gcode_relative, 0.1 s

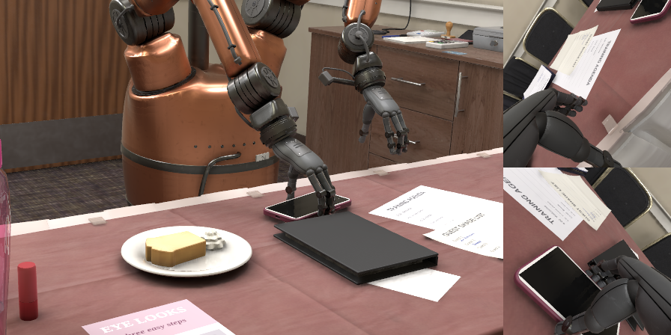R 642 -155 20, -2 11 -99, 97 25 1, 72, tips 13 -3 105, 17 82 106, 3 82 105, -11 82 102. L 504 122 58, 0 0 -100, -100 0 0, 81, tips 13 10 103, 18 -89 104, 3 -89 105, -11 -90 102. Camera 1672 -966 455, -80 53 -28, 55 84 4

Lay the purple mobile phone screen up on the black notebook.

T1 G91 G1 X2.4 Y-1.4 Z11.2 A0.0 B0.0 C-1.2 S57.5
